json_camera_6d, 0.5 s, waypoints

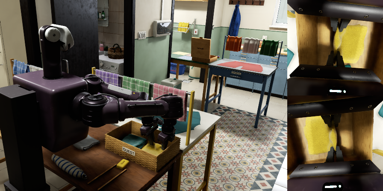R 118 298 1470, -10 83 54, 61 -38 69, 7. L 52 279 1520, 20 93 32, -61 37 -70, 8. Base. Camera 839, 3 -94 -34
{"right": {"position": [0.118, 0.298, 1.470], "rotation": [-0.785, -0.400, 0.473, 0.611, -0.379, 0.695], "gripper": 0.007}, "left": {"position": [0.052, 0.279, 1.520], "rotation": [0.767, 0.056, -0.639, -0.610, 0.374, -0.699], "gripper": 0.008}, "base": [0.000, 0.000, 0.000]}

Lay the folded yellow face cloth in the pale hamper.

{"right": {"position": [0.122, 0.307, 1.479], "rotation": [-0.790, -0.395, 0.468, 0.609, -0.416, 0.676], "gripper": 0.005}, "left": {"position": [0.055, 0.287, 1.529], "rotation": [0.761, 0.061, -0.645, -0.608, 0.415, -0.677], "gripper": 0.006}, "base": [0.000, 0.000, 0.000]}
